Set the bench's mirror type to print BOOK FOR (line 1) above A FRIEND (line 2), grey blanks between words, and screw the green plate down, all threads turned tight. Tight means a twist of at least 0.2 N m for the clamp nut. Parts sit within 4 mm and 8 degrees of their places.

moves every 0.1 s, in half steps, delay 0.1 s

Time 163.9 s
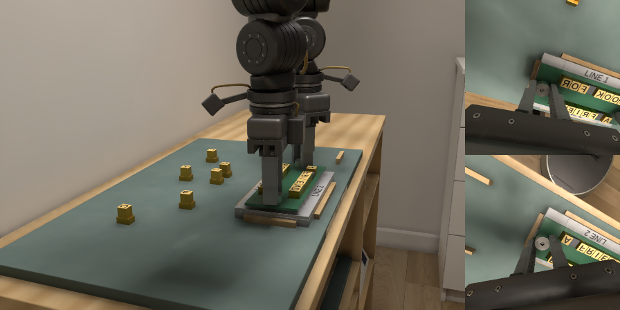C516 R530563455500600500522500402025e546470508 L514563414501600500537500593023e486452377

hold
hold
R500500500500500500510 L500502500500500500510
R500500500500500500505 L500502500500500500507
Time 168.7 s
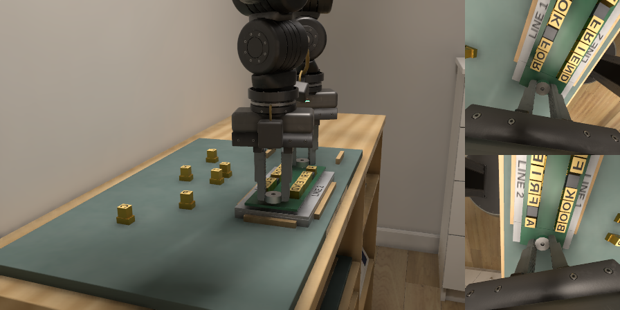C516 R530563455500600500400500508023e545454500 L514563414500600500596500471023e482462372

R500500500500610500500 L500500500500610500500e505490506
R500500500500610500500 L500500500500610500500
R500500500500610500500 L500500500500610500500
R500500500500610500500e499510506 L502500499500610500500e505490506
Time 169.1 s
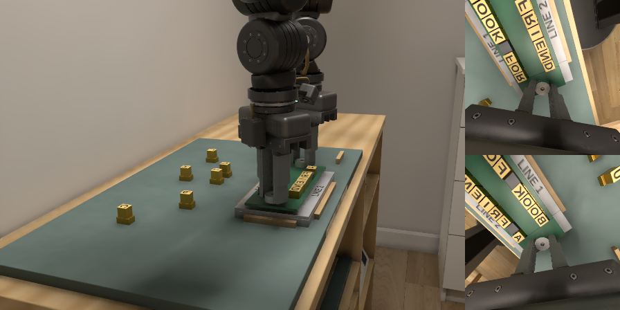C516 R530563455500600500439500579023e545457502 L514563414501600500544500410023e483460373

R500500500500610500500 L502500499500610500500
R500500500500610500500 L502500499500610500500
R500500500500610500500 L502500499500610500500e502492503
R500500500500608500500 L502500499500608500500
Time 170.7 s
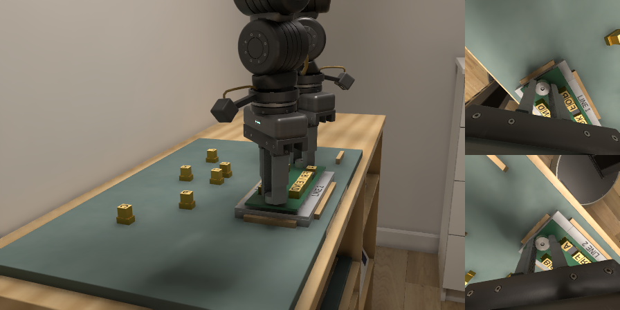C516 R530563455500600500547500412023e546470508 L514563414500600500473500596023e486453376

R500500500500562500500 L500500500500562500500
R500500500500534500500 L500500500500534500500
hold
hold
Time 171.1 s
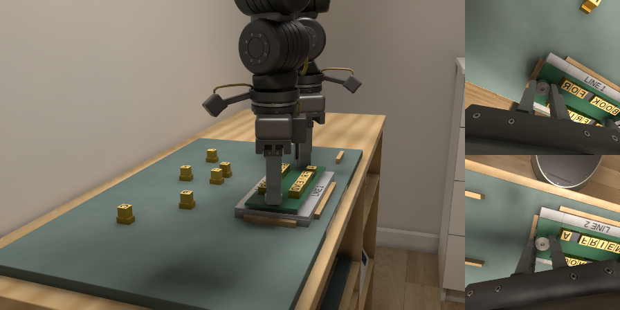C516 R530563455500600500510500400023e546471509 L514563414500600500511500599023e486453377

R500500500500500500510 L500500500500500500510
R500500500500500500507 L500500500500500500507
hold
L500500500
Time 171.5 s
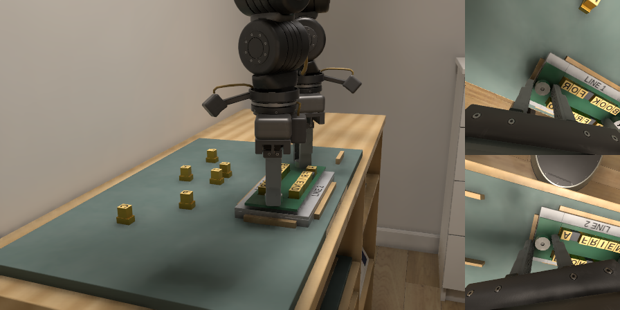C516 R530563455500600500510500400033e546471509 L514563414500600500511500599030e486453377

R500500500500492500500 L500500500500492500500
R500500500500454500500 L500500500500454500500
R500500500500414500500e498486494 L500500500500414500500e499502498
R500500500500396500500 L500500500500396500500
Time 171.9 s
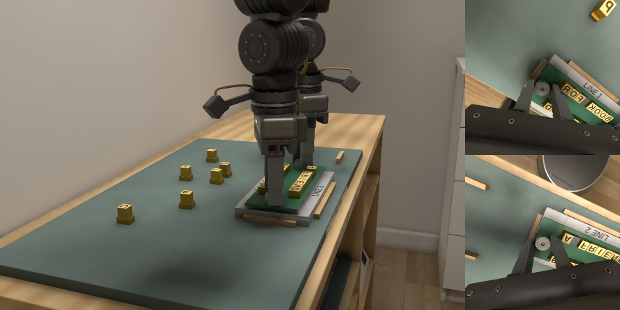C516 R530563455500600500542500409030e546470508 L514563414500600500478500598030e486453377

R500498500500392500500 L500498500500392500500
R502498499500390500500e499484496 L502498499500390500500
R502500499500390500500 L500500500500390500500e498504497
R500500500500394500500 L499500498500392500500
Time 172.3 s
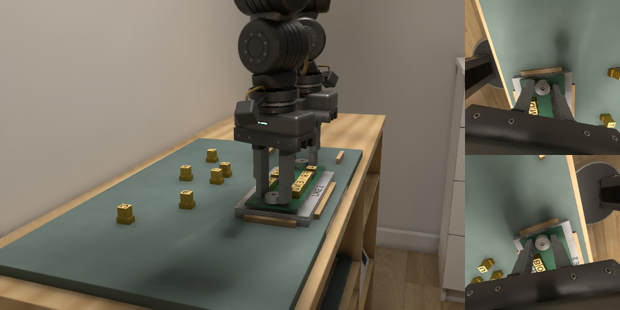C516 R530563455500600500591500459030e546467507 L514563414500600500419500559030e485455376

R500500500500394500500 L500500500500392500500
R500500500500392500500e498482491 L502500499500392500500e499506498
R500500500500390500500 L500500500500392500500
R500498500500390500500 L500500500501392502500
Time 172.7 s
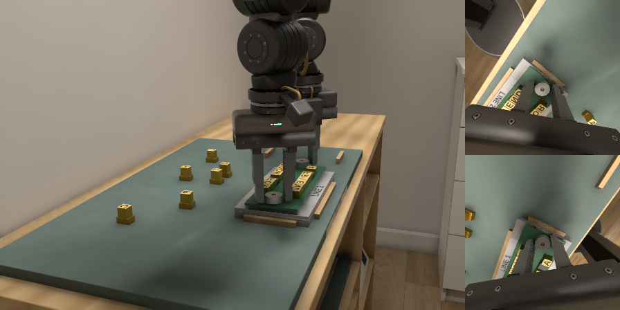C516 R530563455500600500588500548030e545463506 L514563414500600500404500472030e484456375

R500500500500392500500 L500500500500392500500
R500500500500392500500e500484493 L500500500500392500500e499504498
R500500500500392500500 L500500500500392500500
R500498500500392500500 L503500500500392500500
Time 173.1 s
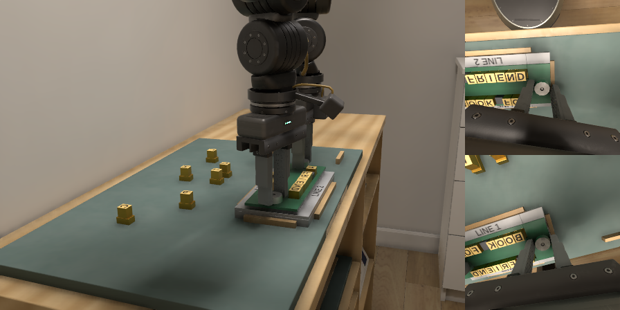C516 R530563455500600500535500594030e545461504 L514563414500600500446500416030e484458374

R500500500500392500500e500484493 L502500499500392500500e499506498
R500500500498392501500 L500500500500392500500
R500498500498392501500 L500498500500392500500
R501500502500392500500e500484490 L500500500500392500500
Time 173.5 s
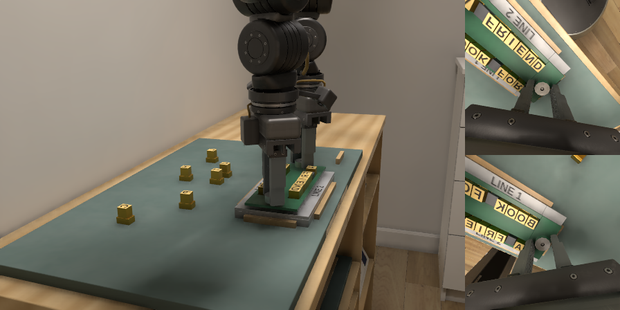C516 R530563455500600500455500589030e545458503 L514563414500600500525500403030e483459373

R502500499500392500500 L500500500500392500500
R500500500500392500500 L500500500499392498500e498504497
R500500500500394500500 L500500500499394498500
R500500500500416500500 L500500500500414500500
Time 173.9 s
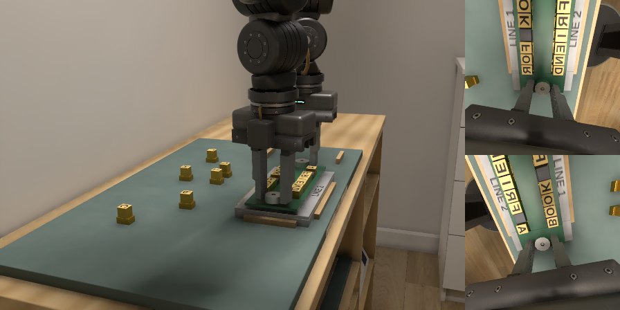C516 R530563455500600500402500519030e545454501 L514563414501600500592499461030e483461372

R500498500500438500470 L501500502501438502470
R500498500500466500500 L500500500500468500500e500496500
L502500499500490500500
hold
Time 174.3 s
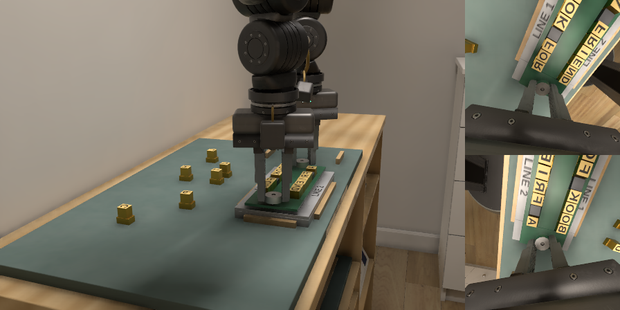C516 R530563455500600500401500490024e545453500 L514563414500600500599500489023e482462372

R500500500500508500500 L500500500500508500500
R500500500500546500500e499502498 L500500500500546500500
R500500500500588500500 L500500500500588500500
R500500500500606500500 L500500500500606500500
